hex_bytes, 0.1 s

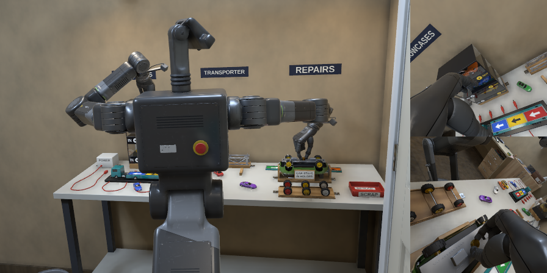R 416 565 1674, -1 100 0, -94 0 -33, 4, tips 15 34 124, 15 61 125, 7 45 62, -10 43 55, -22 42 51. L -257 304 1730, 0 100 0, -5 0 -100, 96, tips 15 12 123, 21 -106 124, 4 -106 125, -13 -107 122, -28 -104 102. Base. Camera 669, -1 26 97, 100 5 0

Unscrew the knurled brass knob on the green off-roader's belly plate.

7F97FF7FC7F27F3819FFF7FB7B48197F6852822800800800800800800800800800800800800800800800000800800800800800800800800800800800800800800800800800800
